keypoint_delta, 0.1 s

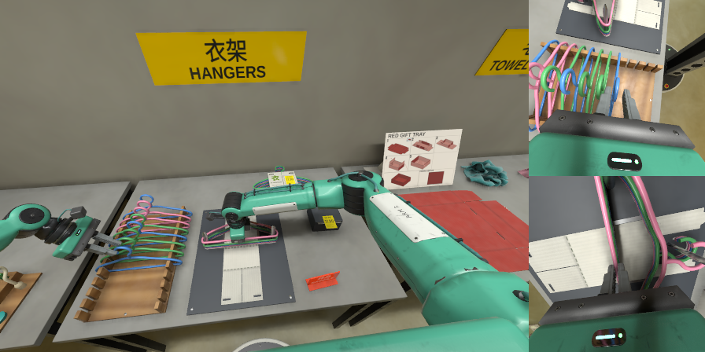R -94 687 381, 1 100 1, -10 -1 99, 6. L -475 576 286, 56 82 7, 11 1 -99, 22. Base. Camera 744, 0 68 73, 100 0 0

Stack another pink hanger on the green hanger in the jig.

R500521502499500506500500494 L509514503499499499500499499 B500500500
